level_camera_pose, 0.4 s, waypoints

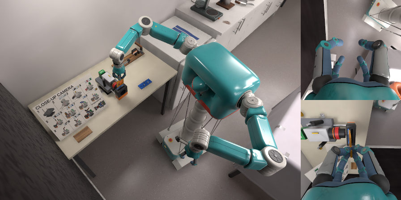R -168 993 852, -1 100 3, 2 3 -100, 3, tips 0 -7 122, 9 0 122, 0 9 123, -8 0 122. L 240 933 296, 0 100 0, -24 0 97, 53, tips 0 33 123, 33 0 123, 0 -33 123, -33 0 123. Base. Camera 2064, 4 83 56, 100 -4 0
R458748463499600503502503400003t500500500i500500500m500500500r500500500 L560733324500600500476500597053t500500500i500500500m500500500r500500500 B500500500

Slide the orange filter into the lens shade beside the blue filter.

R458752462500600502501502400000t500534466i456500441m500456440r541500441
